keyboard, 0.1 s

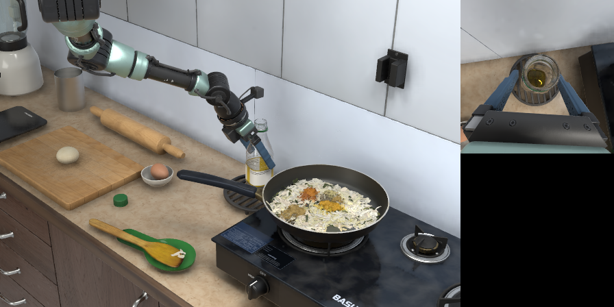R 71 874 1533, 43 87 27, 52 0 -85, 80. Camera 994, 0 49 87, 100 0 0

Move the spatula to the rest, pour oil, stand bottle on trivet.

> a2 r3 s1
